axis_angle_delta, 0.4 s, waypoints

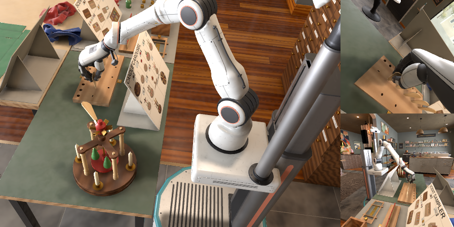R 674 -281 90, 0 -14 -99, 99 14 -2, 0, tips 23 59 176, 30 80 177, 6 78 175, -14 57 94, -30 56 85. Base. Camera 286 770 1059, 1 -68 -74, -99 -10 9

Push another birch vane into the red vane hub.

position: 0.1 0.0 1.4; thumb: 0.0 0.5 -0.1; index: 0.0 -0.3 -0.1; middle: 0.0 -0.2 -0.1; ring: 0.0 0.0 0.0; little: 0.0 0.0 -0.1
base: 0.0 0.0 0.0
